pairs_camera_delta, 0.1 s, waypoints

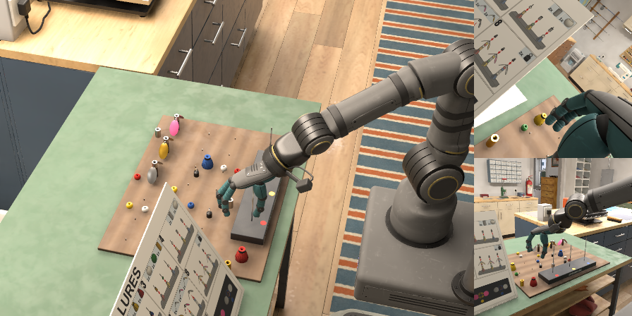R 8 102 1524, -15 80 58, -99 -11 -10, 46, tips 13 8 105, 20 66 106, 5 68 105. Base. Camera 1232, 3 -74 -67

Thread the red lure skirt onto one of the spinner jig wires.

position x=+1 y=+46 z=+22 rotation rx=+7.1 ry=+0.3 rz=-8.8 grip=-20 thumb thumb_x=+0 thumb_y=+14 thumb_z=+0 index index_x=+0 index_y=-9 index_z=+0 middle middle_x=+0 middle_y=-9 middle_z=+0 | base forward=+0 left=+0 turn_left=+0.0
